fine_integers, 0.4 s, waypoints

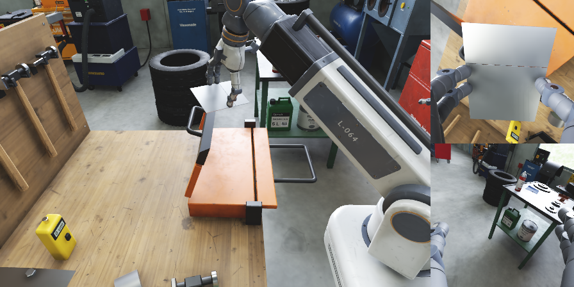R 653 -193 209, 77 60 -21, 64 -69 34, 126, tips 0 -75 146, 12 74 147, -12 74 147. L 381 547 350, 21 24 -95, -81 -51 -31, 76, tips 0 49 146, 12 -44 147, -12 -44 147. Camera -303 495 685, 79 9 -60, 7 -100 -5
65321,-19341,20862,-20105,-11266,-18384,12610,0,-7487,14559,1152,7361,14675,-1152,7361,14675,38147,54725,34967,-24815,13470,-989,7603,0,4888,14560,1152,-4423,14681,-1151,-4428,14671

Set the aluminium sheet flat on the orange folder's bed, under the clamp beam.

65323,-19342,20855,-20092,-11265,-18393,12610,0,-7487,14559,1152,7360,14675,-1151,7360,14675,42389,43982,23019,-22342,19425,-607,6158,0,4211,14555,1152,-3812,14659,-1152,-3818,14648
